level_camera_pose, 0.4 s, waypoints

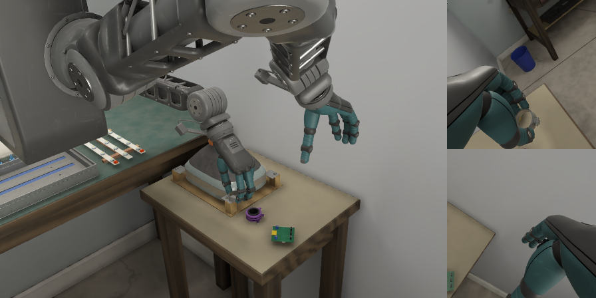R 173 419 757, 0 100 0, 74 0 68, 96, tips 15 -12 123, 21 106 124, 4 106 125, -13 107 122. L -6 589 856, 0 100 0, -64 0 77, 28, tips 16 -25 124, 24 -67 125, 6 -68 125, -10 -42 57. Base. Camera 714, -3 48 88, 100 6 0
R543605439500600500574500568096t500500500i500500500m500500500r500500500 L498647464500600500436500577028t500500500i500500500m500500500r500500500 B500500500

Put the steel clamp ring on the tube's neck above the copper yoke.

L497635475499600500407500537013t501479494i499509497m500512496r500499499
